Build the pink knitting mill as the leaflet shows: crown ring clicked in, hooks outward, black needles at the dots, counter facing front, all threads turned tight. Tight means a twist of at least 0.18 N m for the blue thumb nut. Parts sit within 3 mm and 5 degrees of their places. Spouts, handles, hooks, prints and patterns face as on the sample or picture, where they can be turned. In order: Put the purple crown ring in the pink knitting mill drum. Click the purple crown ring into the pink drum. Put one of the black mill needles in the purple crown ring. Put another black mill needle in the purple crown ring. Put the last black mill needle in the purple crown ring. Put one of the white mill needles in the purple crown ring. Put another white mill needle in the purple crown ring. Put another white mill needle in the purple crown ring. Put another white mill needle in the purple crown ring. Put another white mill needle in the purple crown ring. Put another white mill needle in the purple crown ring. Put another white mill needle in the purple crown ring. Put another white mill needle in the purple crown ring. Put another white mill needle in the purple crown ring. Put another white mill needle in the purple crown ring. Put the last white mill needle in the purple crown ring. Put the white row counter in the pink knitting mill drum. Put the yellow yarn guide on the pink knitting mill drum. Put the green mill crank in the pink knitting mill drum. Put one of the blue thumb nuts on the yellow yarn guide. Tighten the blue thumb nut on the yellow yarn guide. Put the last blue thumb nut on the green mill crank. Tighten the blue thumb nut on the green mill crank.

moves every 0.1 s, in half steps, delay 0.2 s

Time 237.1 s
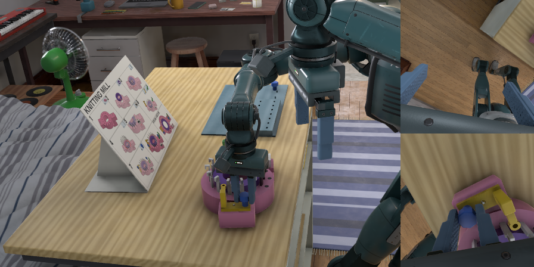C527 R507683514500600500410500544024e526630588 L534605443499600500489500599110e598579413

R502500504500538500500
R502500504500538500500
R502500504500542500500
R502500504500566500500
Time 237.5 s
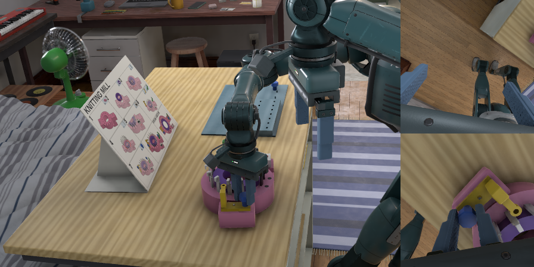C527 R507683515499600500425500566024e526630588 L534605443499600500489500599110e598579413

R502500504500594500500
R503500503500610500500e503516500
R503500503500612500500
R503500503500610500500
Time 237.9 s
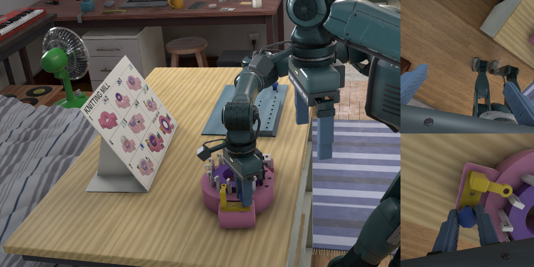C527 R507683515499600500473500596025e526631588 L534605443499600500489500599110e598579413

R503500503500606500500
R503500503500580500500
R501500501500554500500
R503500500500538500500
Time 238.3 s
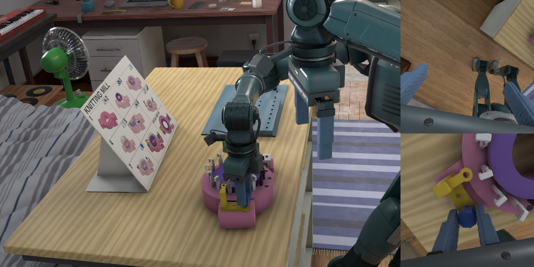C527 R507683515499600500549500587025e527634588 L534605443499600500489500599110e598579413

R503500500500538500500
R503500500500536500500
R501500501500536500500
R501500501500536500500
